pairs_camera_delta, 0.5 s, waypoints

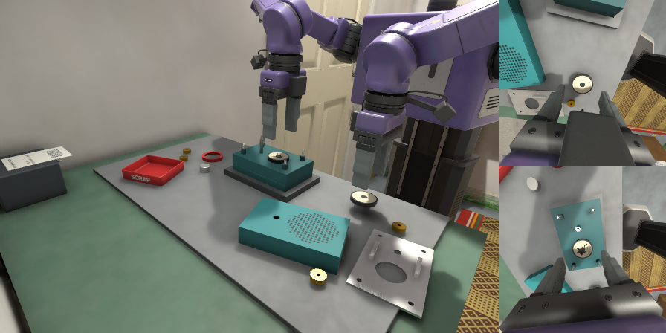R 67 -82 630, -2 91 42, 69 -29 67, 66. L 224 15 543, -1 91 42, 69 -30 66, 66. Base. Camera 325, 2 -91 -42

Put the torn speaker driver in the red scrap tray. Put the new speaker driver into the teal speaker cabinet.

R: position x=-2 y=+27 z=+14 | L: position x=+0 y=+5 z=+3 | base forward=+0 left=+0 turn_left=+0.0
